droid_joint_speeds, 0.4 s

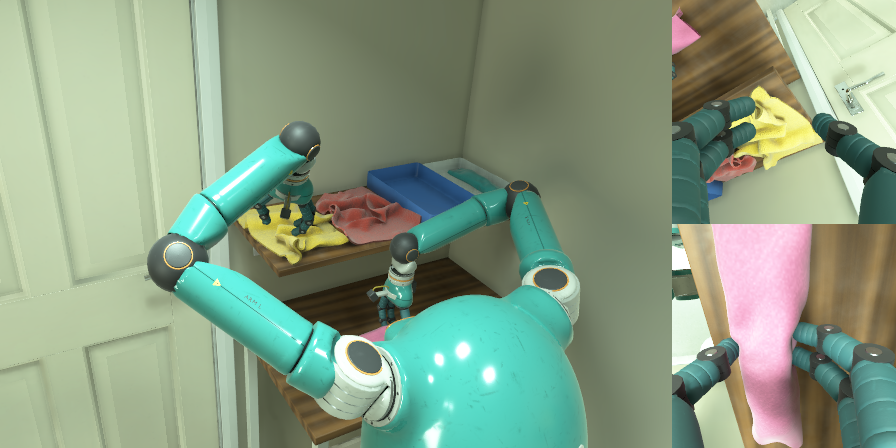R joints 99 61 -92 123 90 -70 87, 374 -136 136, 5 2 -100, 99 -9 5, 38, tips 0 -43 145, 12 14 146, -12 11 148. L joints 118 69 -56 109 -75 102 125, 410 152 486, 44 -8 -89, 55 81 20, 45, tips 0 32 145, 12 -30 147, -12 -31 147. Torso joints 484. Base. Camera -599 680 1069, 74 -49 -46, -53 -85 4

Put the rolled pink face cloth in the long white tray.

[0.07, 0.48, 0.10, 0.17, 0.18, -0.09, -0.35, 0.81, 0.000, 0.000, 0.000, 0.000, 0.000, 0.000, 0.000, 0.000, 0.000, 0.00, 0.00, 0.00, 0.00, 0.00, 0.00, 0.00, 0.64, 0.000, 0.000, 0.000, 0.000, 0.000, 0.000, 0.000, 0.000, 0.000, 0.000, 0.000, 0.000, 0.000]
